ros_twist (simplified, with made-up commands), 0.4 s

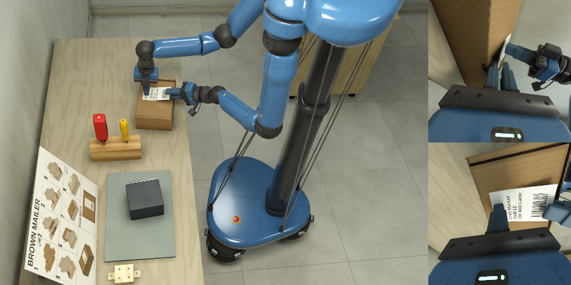R 558 -11 85, 2 0 -100, -99 -13 -2, 0. L 462 -17 91, 93 -17 -32, 33 4 94, 11. Base. Camera 184 1304 1463, 3 -62 -78, -99 -14 7

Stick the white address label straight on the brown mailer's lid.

right_twist: {linear: {x: 0.000, y: 0.000, z: 0.000}, angular: {x: 0.00, y: 0.00, z: 0.00}}
right_gripper: {position: 0.000}
left_twist: {linear: {x: -0.008, y: -0.003, z: 0.006}, angular: {x: 0.00, y: 0.00, z: 0.00}}
left_gripper: {position: 0.013}
cmd_vel: {linear: {x: 0.000, y: 0.000}, angular: {z: 0.002}}
